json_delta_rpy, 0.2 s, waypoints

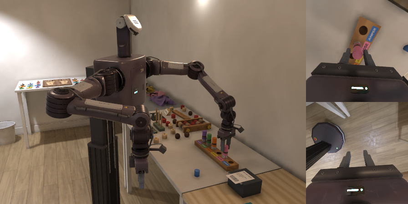R 334 -390 190, 0 0 -100, 52 -85 0, 40. L 577 241 90, 0 0 -100, -47 -88 0, 40. Base. Camera 738 -1199 809, -38 88 -30, 92 40 0

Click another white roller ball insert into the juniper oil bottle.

{"right": {"position": {"x": -0.3, "y": -0.2, "z": -0.1}}, "left": {"position": {"x": -0.1, "y": 0.0, "z": 19.8}, "grip": 0.28}, "base": {"forward": 0.0, "left": -0.2, "turn_left": 0.0}}
